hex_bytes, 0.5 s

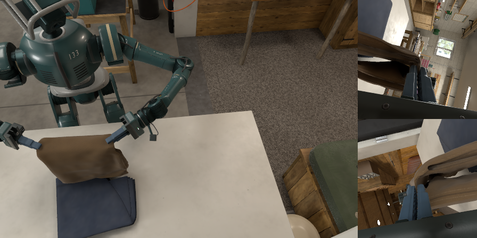R -497 823 464, 93 26 -28, -24 97 9, 4. L -247 830 491, -81 20 -55, -16 -98 -11, 4. Base. Camera 1086, 0 82 58, 100 0 0

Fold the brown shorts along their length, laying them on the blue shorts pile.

88488986D80C7B8803FFF8627698377EE8457E9FFF800800800
